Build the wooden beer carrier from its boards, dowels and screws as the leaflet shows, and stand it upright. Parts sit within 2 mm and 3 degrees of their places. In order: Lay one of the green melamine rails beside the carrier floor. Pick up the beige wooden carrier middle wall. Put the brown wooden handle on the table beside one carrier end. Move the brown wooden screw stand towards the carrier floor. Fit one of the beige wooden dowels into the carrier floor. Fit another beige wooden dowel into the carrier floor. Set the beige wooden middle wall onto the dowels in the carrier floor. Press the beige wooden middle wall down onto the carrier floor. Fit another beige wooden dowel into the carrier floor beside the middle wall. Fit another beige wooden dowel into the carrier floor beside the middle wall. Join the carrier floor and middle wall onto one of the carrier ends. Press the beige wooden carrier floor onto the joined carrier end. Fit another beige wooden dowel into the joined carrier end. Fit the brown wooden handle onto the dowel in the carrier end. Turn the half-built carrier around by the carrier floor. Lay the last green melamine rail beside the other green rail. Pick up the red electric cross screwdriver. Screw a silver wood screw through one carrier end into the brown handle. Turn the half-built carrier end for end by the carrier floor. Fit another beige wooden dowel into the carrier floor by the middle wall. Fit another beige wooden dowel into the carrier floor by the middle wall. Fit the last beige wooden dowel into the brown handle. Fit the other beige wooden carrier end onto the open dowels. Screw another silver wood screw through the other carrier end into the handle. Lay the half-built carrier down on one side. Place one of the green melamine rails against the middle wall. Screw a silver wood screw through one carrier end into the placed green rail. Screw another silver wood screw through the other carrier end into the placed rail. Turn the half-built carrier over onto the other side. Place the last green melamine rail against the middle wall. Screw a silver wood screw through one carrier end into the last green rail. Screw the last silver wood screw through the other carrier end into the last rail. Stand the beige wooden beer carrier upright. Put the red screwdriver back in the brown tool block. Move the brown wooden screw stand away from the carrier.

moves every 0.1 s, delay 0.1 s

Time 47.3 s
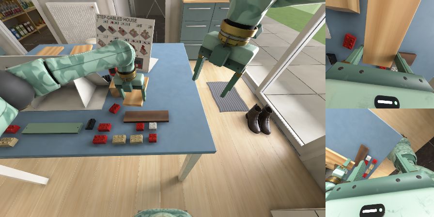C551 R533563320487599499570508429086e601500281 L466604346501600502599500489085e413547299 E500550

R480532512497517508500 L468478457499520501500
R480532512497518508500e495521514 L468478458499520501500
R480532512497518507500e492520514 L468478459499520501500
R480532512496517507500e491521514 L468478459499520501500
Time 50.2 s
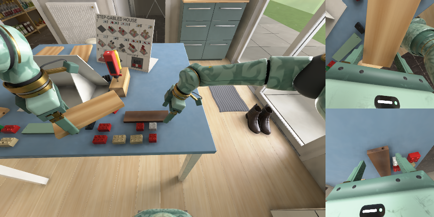C551 R501615336457590498502499400086e583540301 L431580301500600500562500422085e371536262 E500550

R494511499
R497507499
hold
R500499499
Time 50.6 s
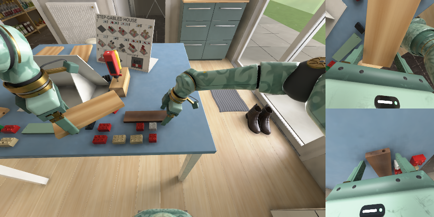C551 R500619335457590498502499400086e581542301 L431580301500600500562500422085e371536262 E500550

hold
hold
hold
R500499500500500500460
R500499500500500500460
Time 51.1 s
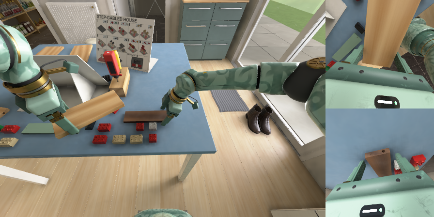C551 R500619335457590498502499400086e581542301 L431580301500600500562500422085e371536262 E500550

R500500499500500500460
R500500499500500500460
R500500499500500500490
R500500499500500500490
R500500499500500500490
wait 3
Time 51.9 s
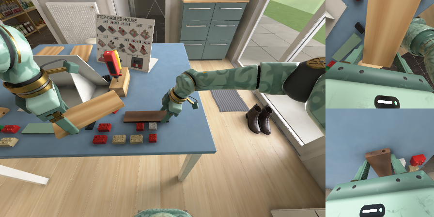C551 R499619335457590498502499400059e581542301 L431580301500600500562500422085e371536262 E500550

hold
R501487500
R503474499
R510462496500503500500
R519458492500507499500
